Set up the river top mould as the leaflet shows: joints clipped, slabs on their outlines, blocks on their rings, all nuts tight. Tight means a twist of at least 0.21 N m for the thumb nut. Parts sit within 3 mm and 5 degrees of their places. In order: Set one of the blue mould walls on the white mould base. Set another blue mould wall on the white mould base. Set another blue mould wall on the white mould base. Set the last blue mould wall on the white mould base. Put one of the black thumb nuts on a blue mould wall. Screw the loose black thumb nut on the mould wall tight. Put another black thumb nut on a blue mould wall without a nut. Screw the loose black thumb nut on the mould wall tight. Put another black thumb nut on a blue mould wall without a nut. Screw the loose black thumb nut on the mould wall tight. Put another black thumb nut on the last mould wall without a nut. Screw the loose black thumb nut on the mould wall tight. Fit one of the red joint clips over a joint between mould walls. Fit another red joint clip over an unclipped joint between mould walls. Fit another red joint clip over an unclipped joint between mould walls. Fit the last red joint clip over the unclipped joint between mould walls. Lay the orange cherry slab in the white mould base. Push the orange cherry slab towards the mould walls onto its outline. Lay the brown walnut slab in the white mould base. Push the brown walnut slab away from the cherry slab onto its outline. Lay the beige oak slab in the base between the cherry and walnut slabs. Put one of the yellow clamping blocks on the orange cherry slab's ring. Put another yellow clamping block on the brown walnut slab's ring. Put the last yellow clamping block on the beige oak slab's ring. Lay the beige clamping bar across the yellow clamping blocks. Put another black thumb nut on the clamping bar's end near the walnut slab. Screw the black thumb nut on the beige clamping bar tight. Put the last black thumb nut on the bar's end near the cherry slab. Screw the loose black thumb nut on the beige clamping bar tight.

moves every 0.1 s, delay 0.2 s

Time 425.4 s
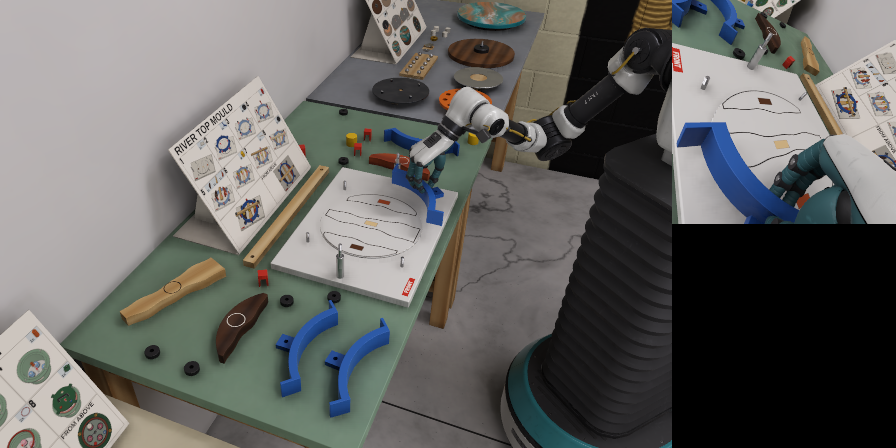C538 R553715567497600499407497463011t515533624i524559625m506559625r490542556l478542551e640704607

R499504500
R498503499
R497502499
R496501498
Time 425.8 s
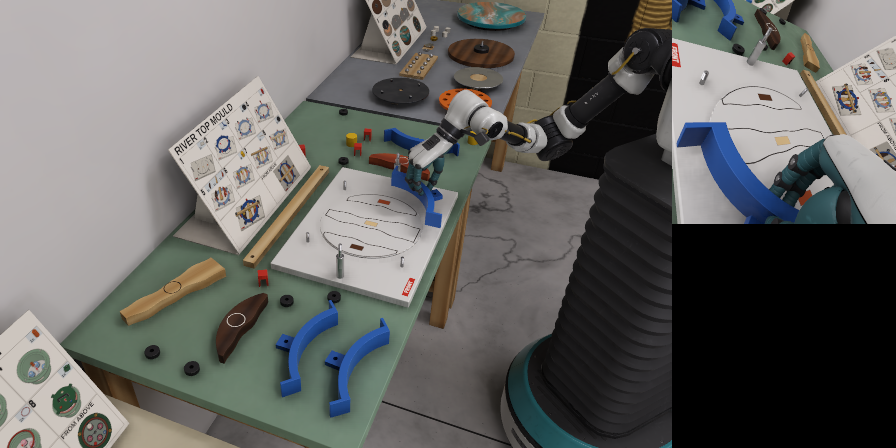C538 R552717567497600498407497464011t515533624i524559625m506559625r490542556l478542551e641705607

R497502497t502521492i498488495r500501500
R499503498
R500504499
R501504500
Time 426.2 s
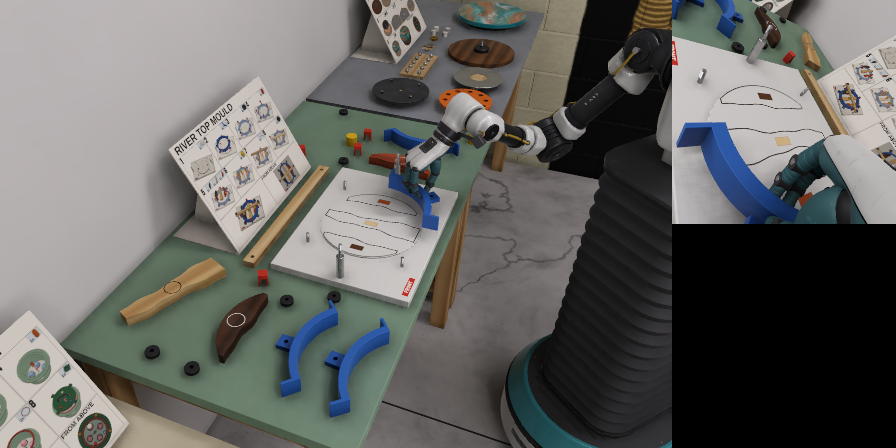C538 R550719567497600498407497464011t515533624i524558625m506559625r490543556l478542551e641705605

R501504499
R502504499
R502504499
R502504500
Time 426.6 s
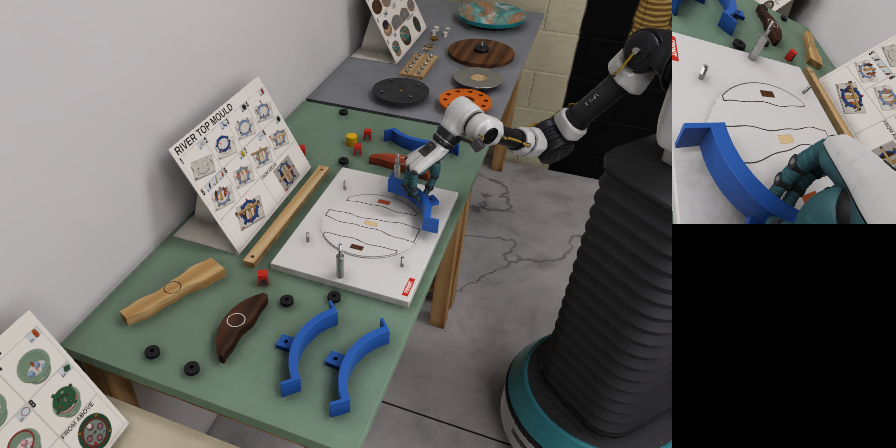C538 R550721567498600498407497464011t515533624i524558625m506559625r490543556l478542551e642706605

R502504500
hold
hold
hold
